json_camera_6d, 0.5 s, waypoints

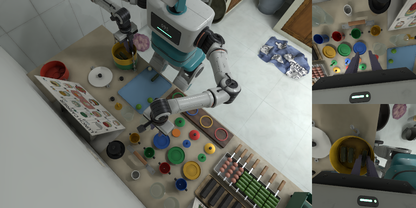R -164 -344 1186, 0 36 93, 73 -63 24, 19. L 4 124 895, -4 41 91, -73 -64 25, 36. Base. Camera 1045, 4 -41 -91
{"right": {"position": [-0.164, -0.344, 1.186], "rotation": [-0.679, -0.683, 0.269, 0.734, -0.634, 0.243], "gripper": 0.019}, "left": {"position": [0.004, 0.124, 0.895], "rotation": [-0.685, 0.653, -0.323, -0.727, -0.639, 0.252], "gripper": 0.036}, "base": [0.000, 0.000, 0.000]}

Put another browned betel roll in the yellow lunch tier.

{"right": {"position": [-0.165, -0.338, 1.199], "rotation": [-0.679, -0.682, 0.271, 0.734, -0.633, 0.246], "gripper": 0.026}, "left": {"position": [0.004, 0.124, 0.895], "rotation": [-0.685, 0.653, -0.323, -0.727, -0.638, 0.252], "gripper": 0.036}, "base": [0.000, 0.000, 0.000]}
